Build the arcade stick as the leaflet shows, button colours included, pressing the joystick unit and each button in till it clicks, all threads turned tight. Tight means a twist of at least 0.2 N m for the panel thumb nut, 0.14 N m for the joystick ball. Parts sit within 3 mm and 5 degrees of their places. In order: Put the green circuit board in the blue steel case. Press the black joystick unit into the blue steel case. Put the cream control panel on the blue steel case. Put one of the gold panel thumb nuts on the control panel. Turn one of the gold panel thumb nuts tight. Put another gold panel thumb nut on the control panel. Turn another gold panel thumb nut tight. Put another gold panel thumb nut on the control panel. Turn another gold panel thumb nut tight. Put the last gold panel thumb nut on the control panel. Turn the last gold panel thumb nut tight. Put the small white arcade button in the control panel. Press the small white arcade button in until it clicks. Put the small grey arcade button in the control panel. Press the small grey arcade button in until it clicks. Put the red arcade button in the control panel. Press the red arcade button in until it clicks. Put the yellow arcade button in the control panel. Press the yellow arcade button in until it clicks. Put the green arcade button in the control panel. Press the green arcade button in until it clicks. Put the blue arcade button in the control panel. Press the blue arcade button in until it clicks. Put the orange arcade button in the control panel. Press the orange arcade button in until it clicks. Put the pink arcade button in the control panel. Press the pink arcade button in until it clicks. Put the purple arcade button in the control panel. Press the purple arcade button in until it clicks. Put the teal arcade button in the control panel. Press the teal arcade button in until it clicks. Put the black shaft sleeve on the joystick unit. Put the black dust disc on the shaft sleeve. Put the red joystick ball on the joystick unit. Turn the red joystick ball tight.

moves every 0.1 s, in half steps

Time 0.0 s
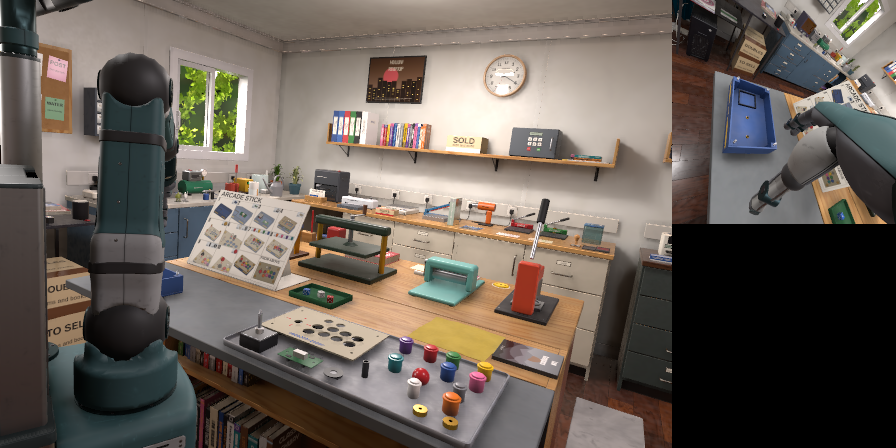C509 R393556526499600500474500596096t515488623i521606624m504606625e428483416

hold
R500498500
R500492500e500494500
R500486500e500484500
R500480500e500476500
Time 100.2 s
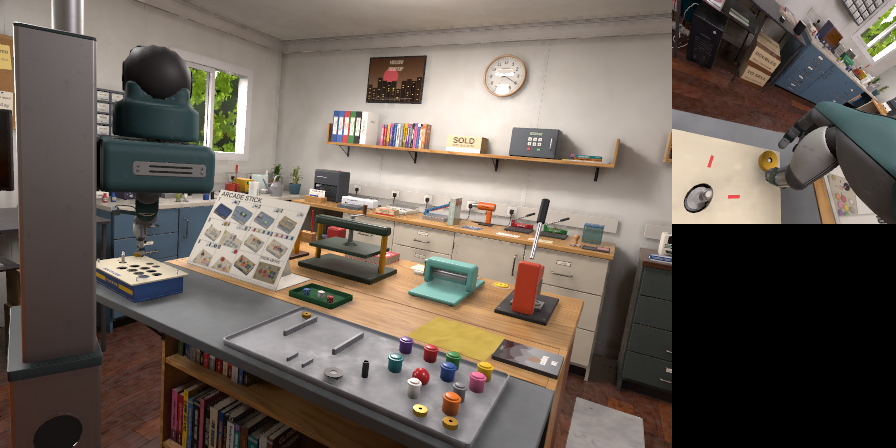C509 R351592597500600500458500591020t511521624i515568625m507543574e387467527

R464498493500494500500t505505500
R488500471t506507500
R516500446t505510499
R526498470502502501500t501504499
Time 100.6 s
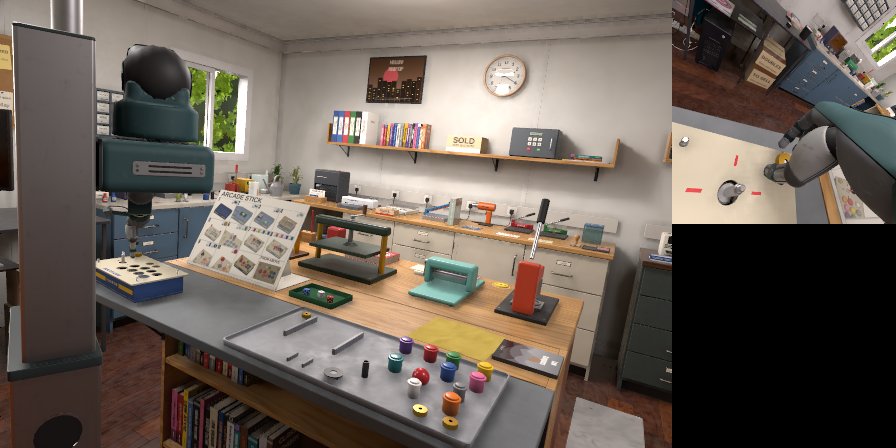C509 R347592593500600500456500590017t516524625i515569625m507543574e385464526

R525498507500504500500t499500500
R531502516498506499500t498498500i499499500
R538502507500508500500i499497500
R517500528
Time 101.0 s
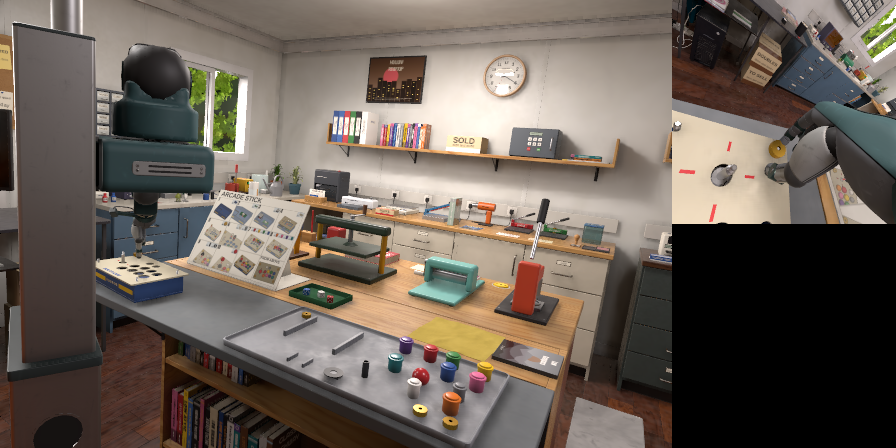C509 R354592592500600500459500591019t515525624i515574626m507543574e387463527

R488500553i500493499
R476500532500498500500i500497499
R478500491500496500500i500499500
R469498486500494500500t503504500i500501500
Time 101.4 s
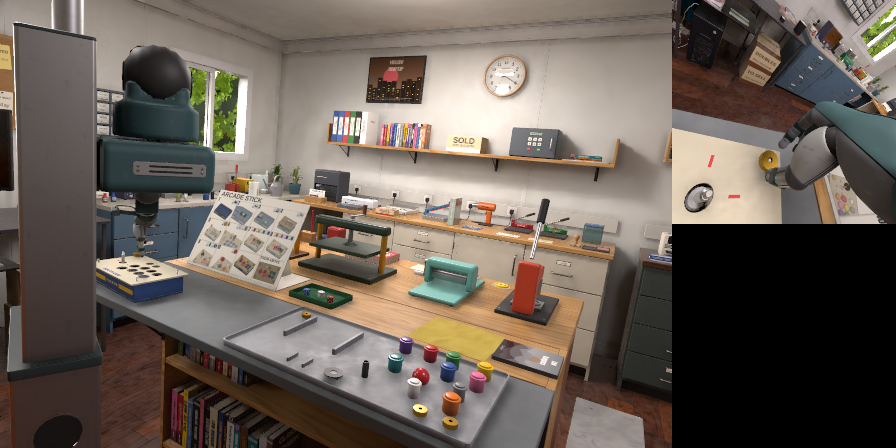C509 R351592597500600500458500591020t512520624i515568625m507543574e387467527

R464498493500494500500t505505500
R488498471t505507500
R516500446t504510499
R526500470502502501500t501504499
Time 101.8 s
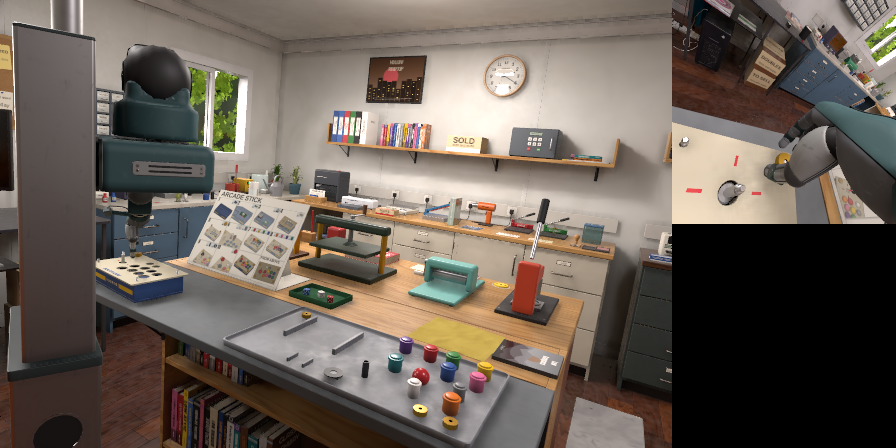C509 R348592591500600500456500590016t516525625i515569625m507543574e385464526

R525500507500504500500t499500500
R531500516498506499500t499498500
R538500507500506500500i499497500
R517500528500504500500i499495499
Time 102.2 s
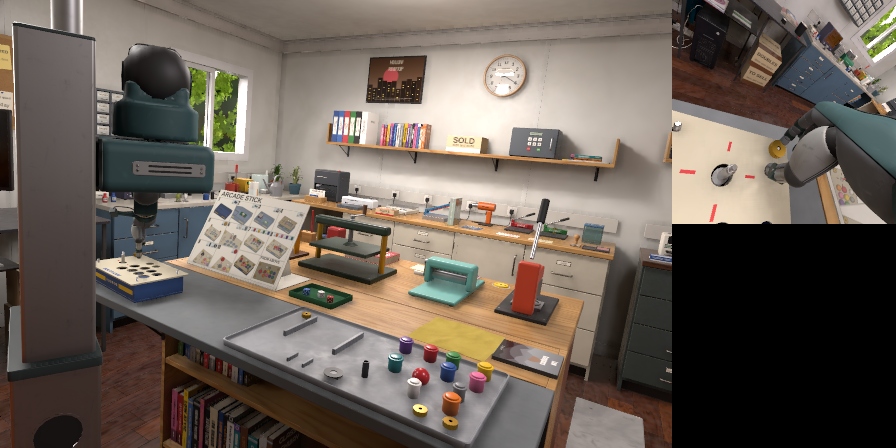C509 R354592592500600500459500591019t516525624i515574626m507543574e387463527

R488500553i500493499
R476500532
R477500493500496500500i501500500
R469498486502494501500i500501500
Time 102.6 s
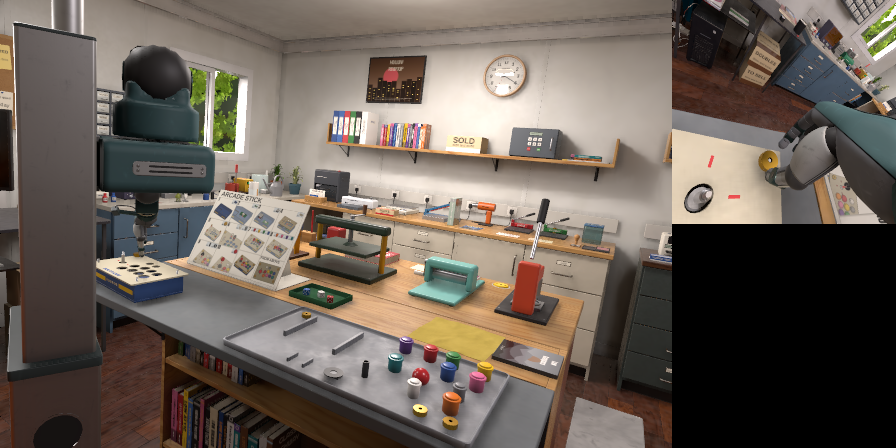C509 R351592597500600499458501591020t512521624i515568625m507543574e387467527

R464498493502494501500t504505500
R488500471t505508500
R516500446t504510499
R526500468500502500500t501504499
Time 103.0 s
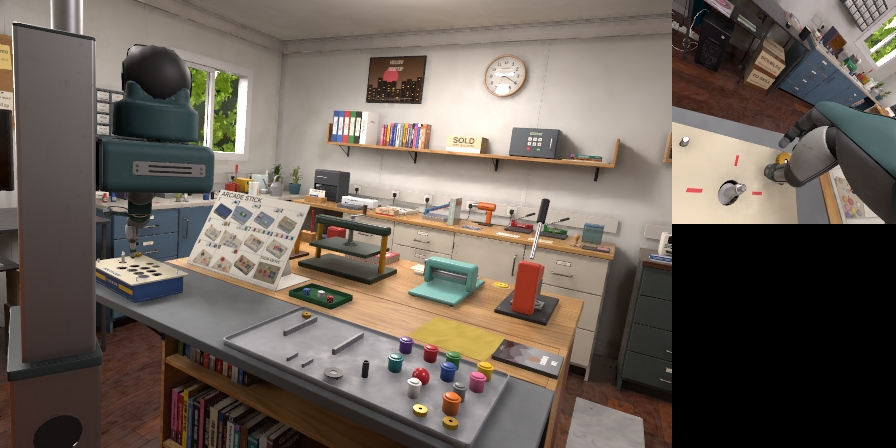C509 R348592591500600500456500590016t516525624i515569625m507543574e385464526

R525498507500504500500t499499500
R531502516498506499500
R537502509498506499500i499496500
R519500529500504500500
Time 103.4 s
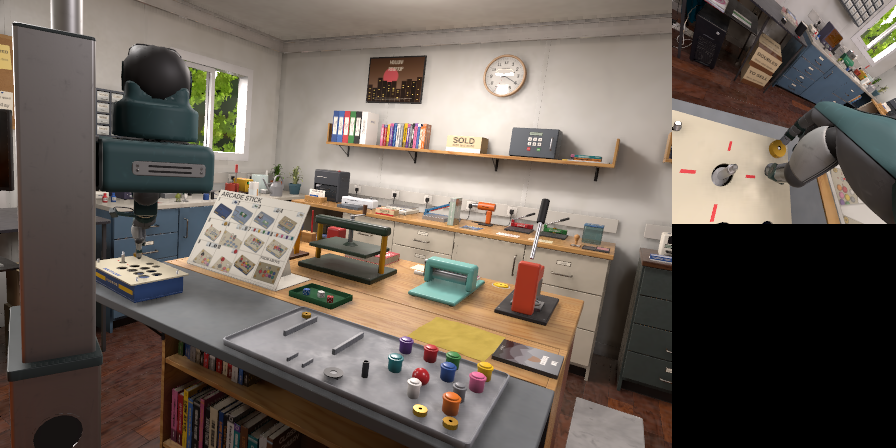C509 R352592592500600500458500591019t515525624i515574626m507543574e387463527

R488498553i500493499
R474500532500498500500
R476502491500496500500i501500500
R471498485502494501500i500501500
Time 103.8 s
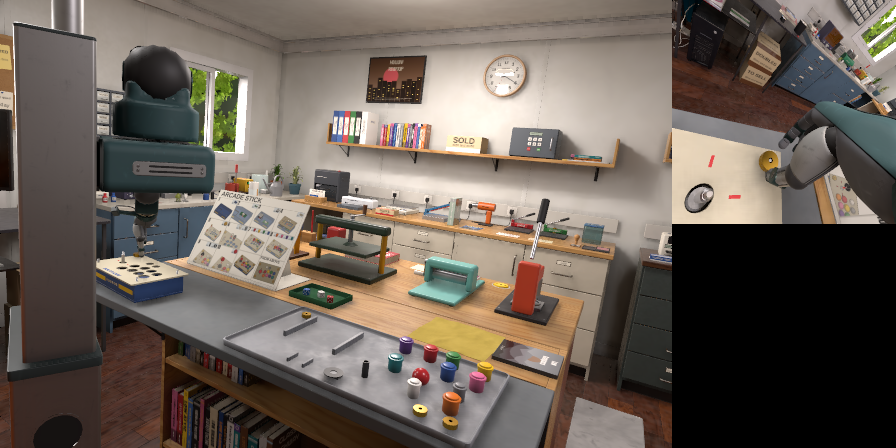C509 R350593597500600500458500591020t511521625i515568625m507543574e387467527

R466498494t505505499
R488500471500498500500t507507499
R514500448t507510499
R526498468500502500500t502504500
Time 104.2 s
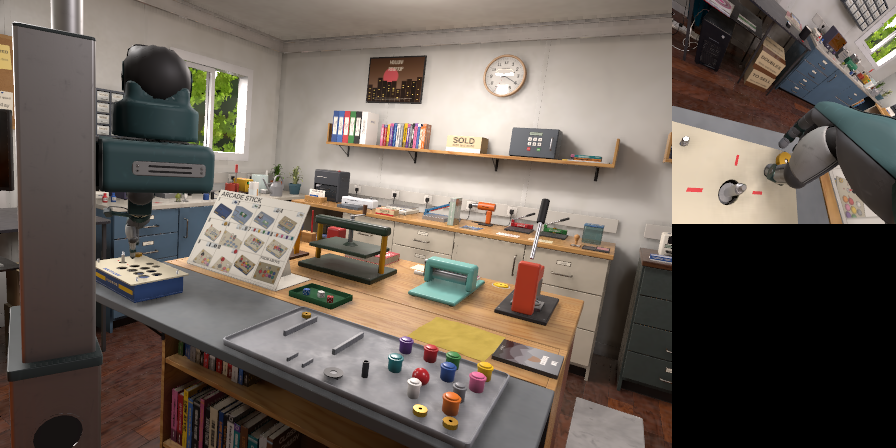C509 R347593593500600500456500590017t516524624i515569625m507543574e385464526

R525498507500504500500t499500500
R531500516500506500500t498498500
R538502507500506500500
R519500529i500495499
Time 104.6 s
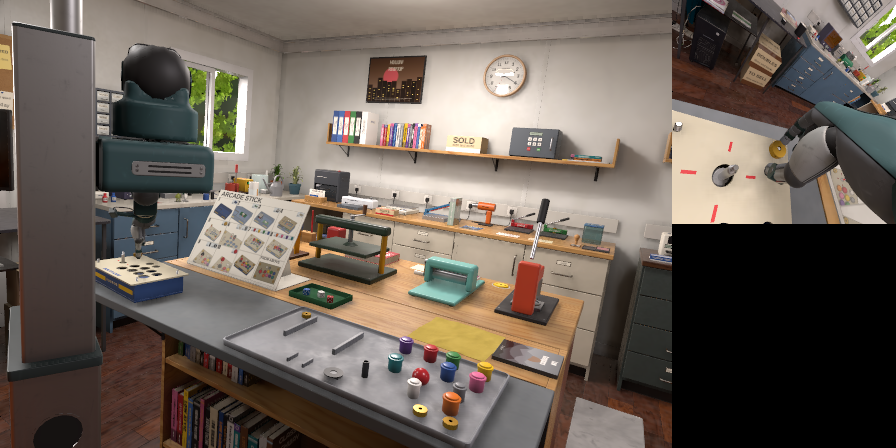C509 R352592592500600501458499591019t516525624i515574626m507543574e387463527

R490500553498502499500i500493499
R476500530498500499500i500497500
R475500493500496500500
R469498486502494501500t502504500i500501500
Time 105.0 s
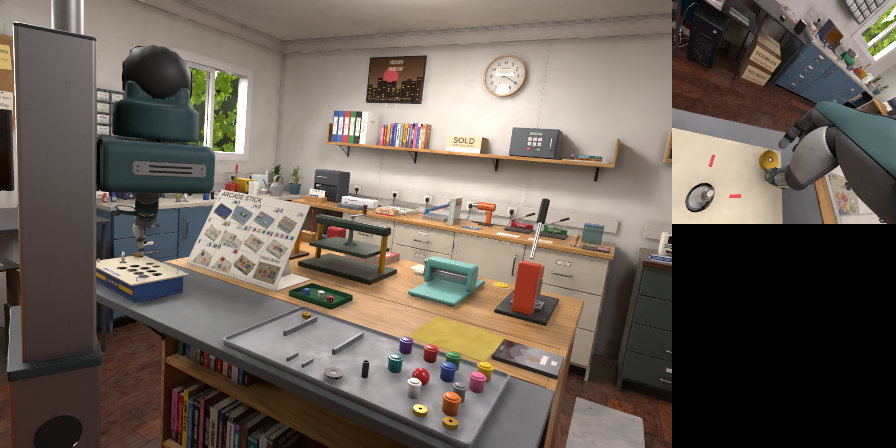C509 R350593597500600499458501591021t512520624i515569625m507543574e387467527

R464498495502494501500t504505500
R478498489t506508500
R503500476t504510499
R522500482500502500500
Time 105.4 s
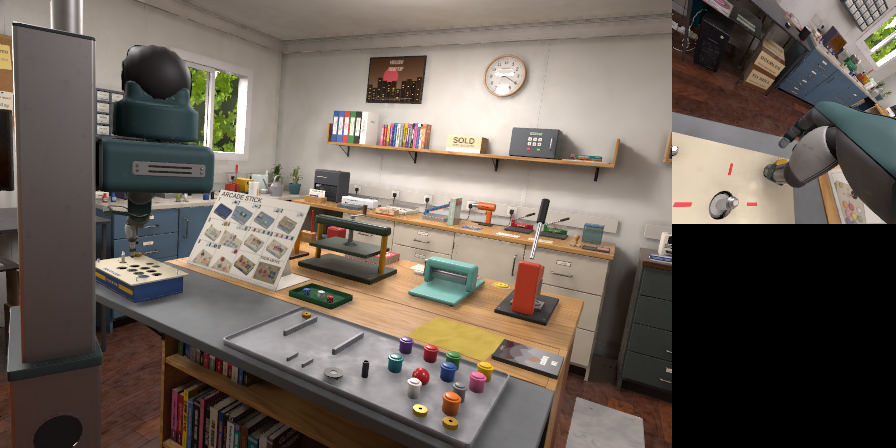C509 R347592594500600500456500590016t516525624i515569625m507543574e384466526

R529498500500504500500t499501500
R520500508500504500500t498498500
hold
Rt499498500
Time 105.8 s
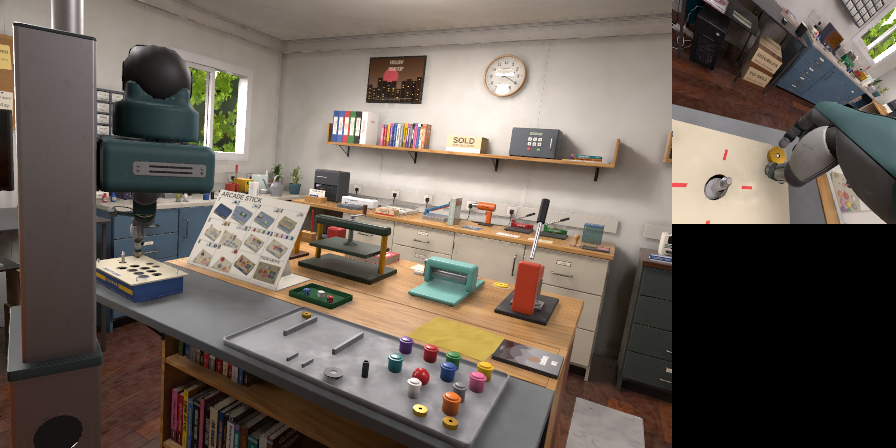C509 R351592595500600500458500591016t515525624i515569625m507543574e386465527

R501498498
R499498498
R484498489500496500500
R475496480500494500500
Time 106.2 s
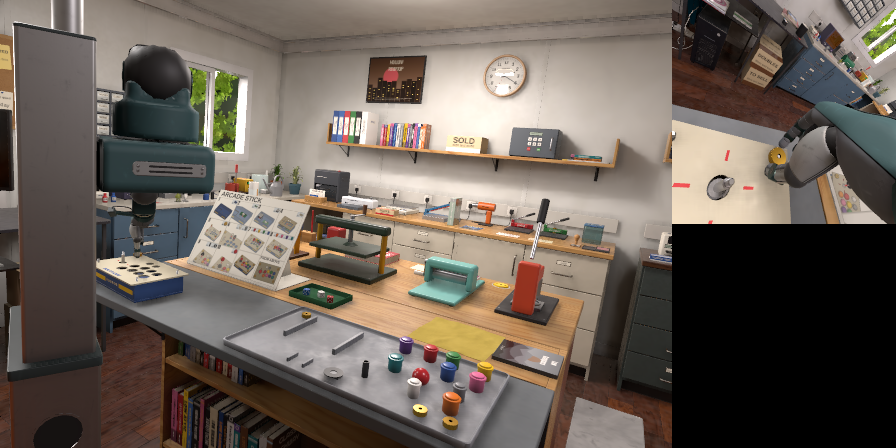C509 R350592594500600500458500591017t515525624i515569625m507543574e385465527

R488496471
R509498471
R518500497500502500500
R521500521500506500500
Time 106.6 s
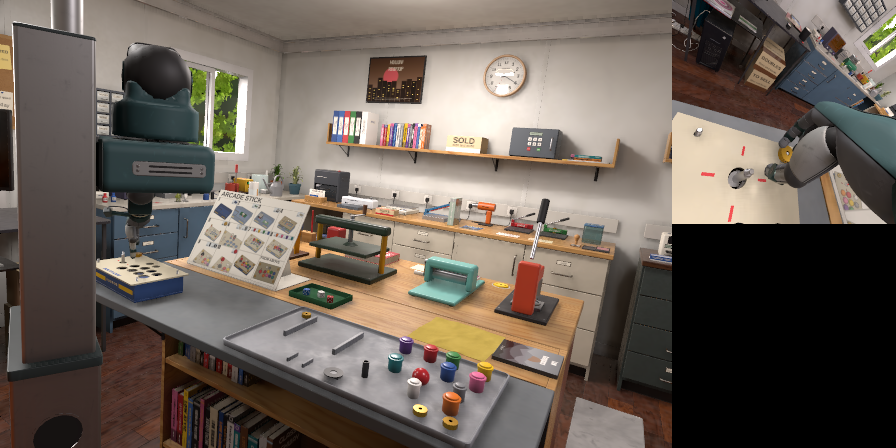C509 R349592590500600500456500590016t515525624i516569625m507543574e385463526

R533502516500506500500
R541502508500506500500i498502501
R522508532498506499500
R494510557
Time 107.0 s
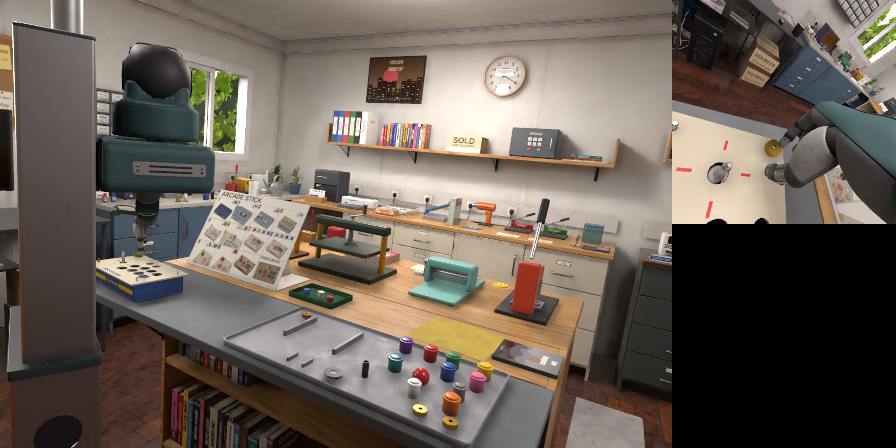C509 R354591594499600501460499591017t515525624i515570625m507543574e388464527

R476506532498498499500
R476498491500496500500i500499500
R469496484502494501500t503505500
R466498494502494501500t504506500
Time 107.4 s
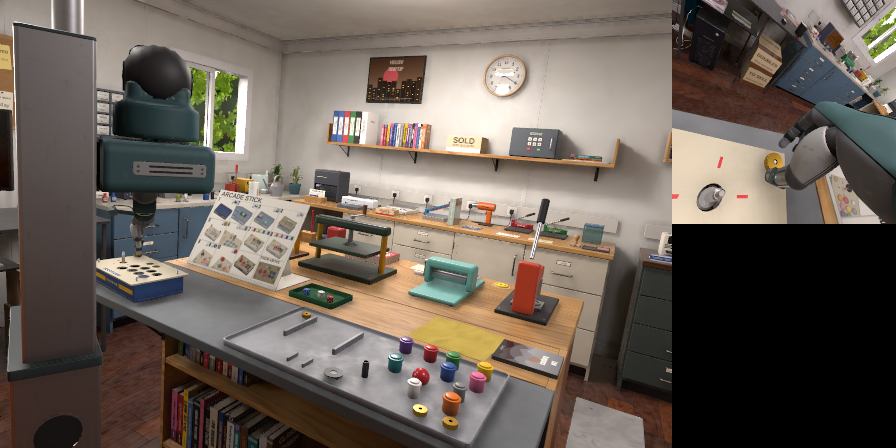C509 R349592596500600500457500590022t512519625i515570626m507543574e386467527

R487500473500496500500t505508500
R516500446t503508499
R526498468500502500500t501503500
R525498507500504500500t499499500
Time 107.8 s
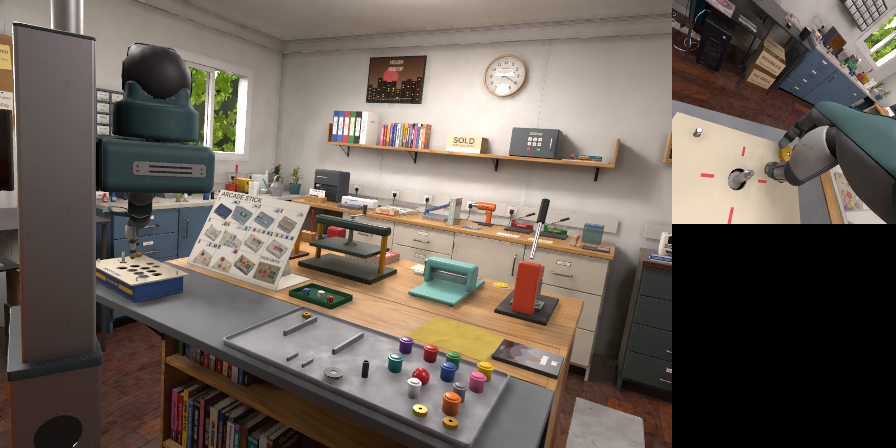C509 R349592590500600500456500590015t516527624i515570626m507543574e385463526

R531500516500506500500
R538500511500508500500t499498500
R519500533
R495500557i498498499
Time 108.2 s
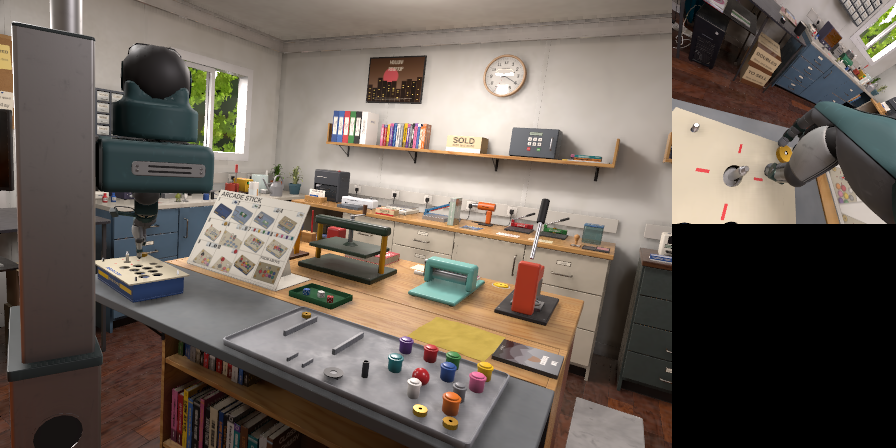C509 R353592594500600500459500591017t515525625i516570626m507543574e387464527

R483500535500500500500
R477500493500496500500
R468498488502494501500t499505499
R466498496500494500500i501500500
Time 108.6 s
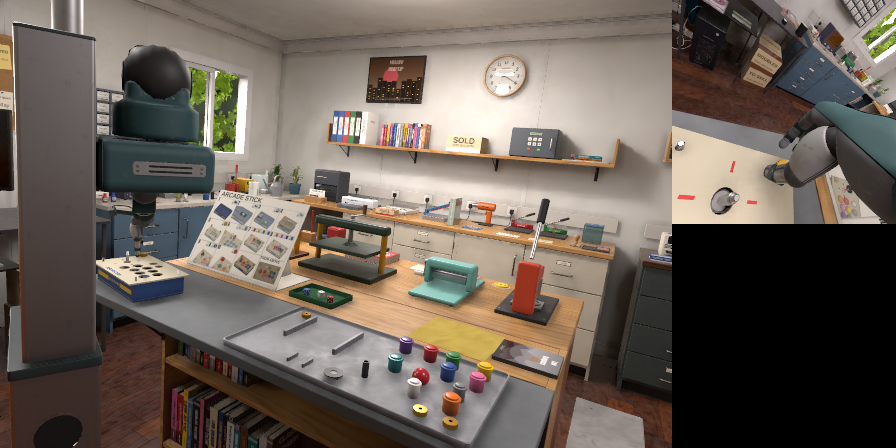C509 R348592597500600500457500590017t515524625i515569625m507543574e386467527

R483500487500496500500
R504500472
R522498482500502500500t500499500
R529498500500506500500
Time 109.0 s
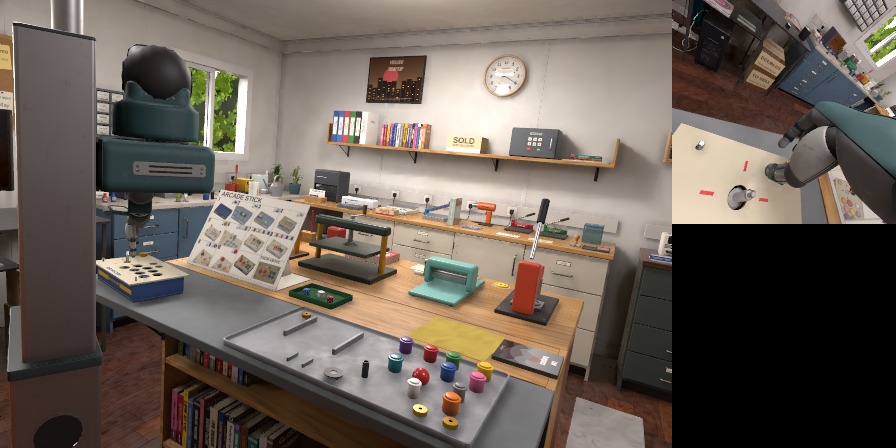C509 R347592593500600500456500590016t515525624i516569625m507543574e385465526

R520502508
hold
hold
hold
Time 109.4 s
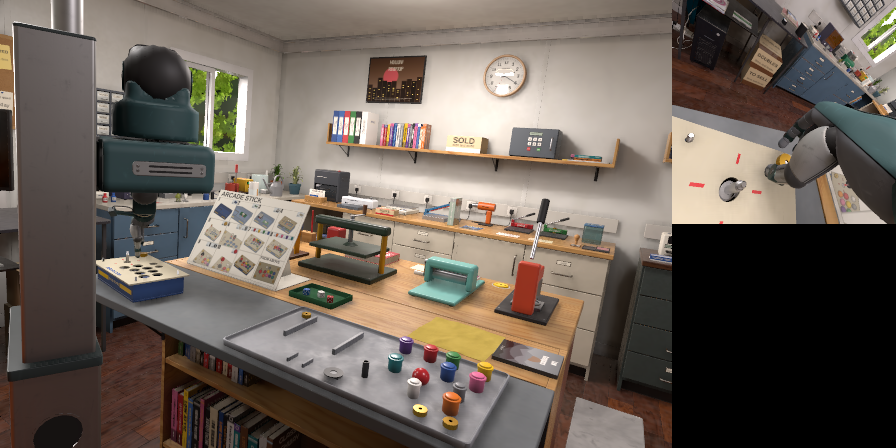C509 R350592594500600500458500591017t515524624i516569625m507543574e386465527

R515496507507488492500t500497500i499503500
R524496511515476484500
R517496507516470480500
R502498499516468480500t500501500i500499500
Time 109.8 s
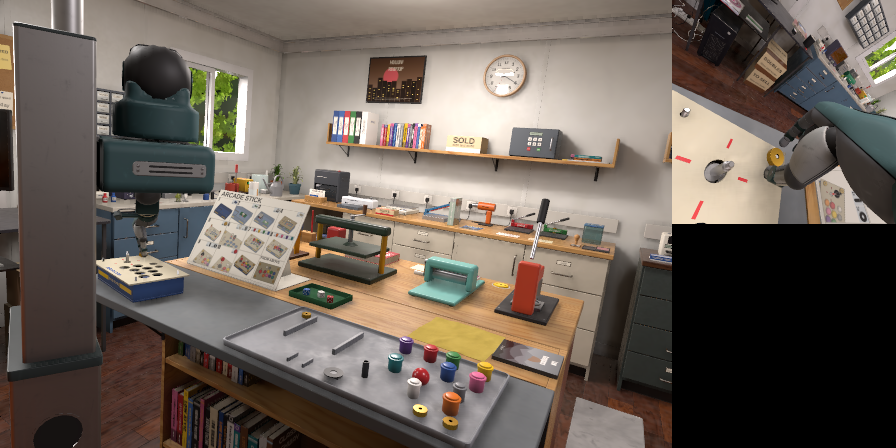C509 R354591596509599509445497584021t515521624i515572625m507543574e387464527

R497500497516468480500t501509499i501493499m500500499
R497502497516470480500t500503500i500498500m500500501
R499504498510480488500t501510498i501491498m500500499
R501506498t500498501i500502501m500501501
